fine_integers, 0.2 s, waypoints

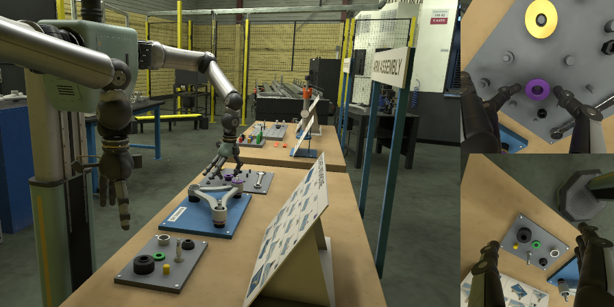R 374 -370 149, -1 0 -100, -71 71 1, 126, tips 0 -75 145, 23 74 147, 0 74 147, -23 74 147. L 416 377 26, -1 0 -100, 68 74 0, 53, tips 0 36 145, 23 -102 129, 0 -35 146, -23 -98 133. Base. Camera 857 -1073 499, -28 93 -24, 96 29 3
37392,-37020,14891,11990,-28975,-79,12610,0,-7533,14508,2303,7368,14672,0,7367,14672,-2303,7366,14673,41625,37689,2570,-11345,-29194,-24,5346,0,3618,14464,2303,-10247,12934,0,-3498,14624,-2303,-9785,13331,0,0,0

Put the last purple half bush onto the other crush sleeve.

37400,-37047,14880,11958,-28991,-8,12610,0,-7528,14510,2303,7360,14675,0,7360,14675,-2303,7360,14675,41608,37654,2654,-11340,-29197,-15,3965,0,2818,14464,2303,-10195,12973,0,-2698,14624,-2303,-10233,12865,61,-69,1
